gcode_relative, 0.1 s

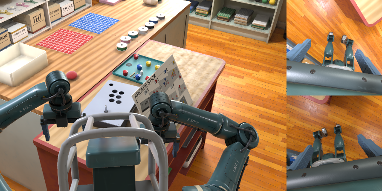R 322 -143 316, 0 0 -100, 0 -100 0, 110. L 389 150 361, 0 0 -100, 0 -100 0, 110. Base. Camera -402 2 1114, 79 -10 -60, -11 -99 2

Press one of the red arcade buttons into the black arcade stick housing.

M100 (base) 0.1 -7.9 0.7
